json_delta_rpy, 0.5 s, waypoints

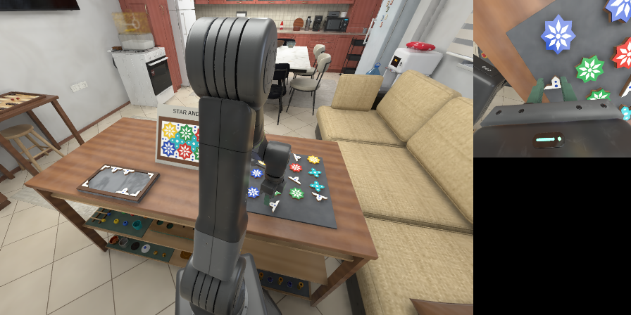R 316 -238 53, 0 1 -100, 69 -72 -1, 34. Base. Camera -86 -19 633, 75 -16 -64, -21 -98 0

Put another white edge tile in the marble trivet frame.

{"arm": {"position": {"x": -3.5, "y": -13.5, "z": -6.4}, "rotation": {"roll": -0.4, "pitch": 0.1, "yaw": 2.3}}, "base": {"forward": 0.0, "left": -0.1, "turn_left": 0.0}}
